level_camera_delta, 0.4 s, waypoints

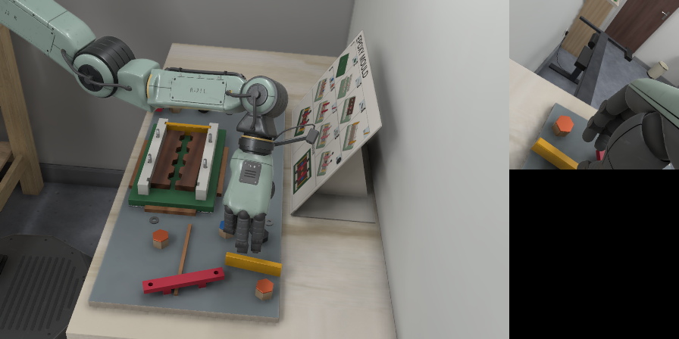R 48 783 752, 0 100 0, -21 0 -98, 24, tips 19 35 149, 31 78 150, 8 78 150, -13 48 79. Base. Camera 892, 4 64 77, 100 -7 0

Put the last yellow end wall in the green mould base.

R502544497499502500499r500500499 B500500500
